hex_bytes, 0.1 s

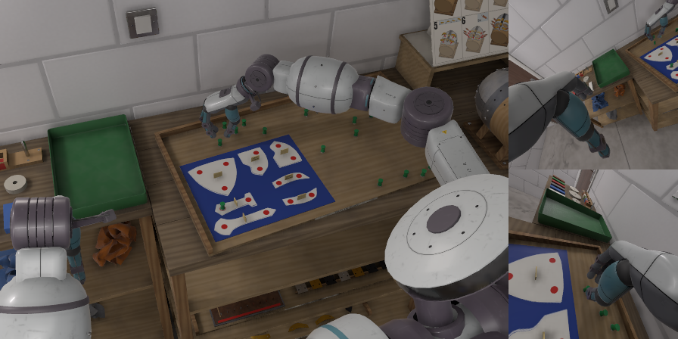R -87 1148 1250, -3 100 0, -98 -3 19, 19, tips 21 38 152, 34 78 154, 9 77 154. L -350 911 652, 0 100 0, 45 0 -89, 119, tips 21 14 152, 30 -130 154, 6 -130 154. Base. Camera 1221, 1 72 69, 100 -1 0

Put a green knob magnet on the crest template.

7F8802819800800800CF8800800800800800800800800800800800800800800800000800800800800800800800800800800800800
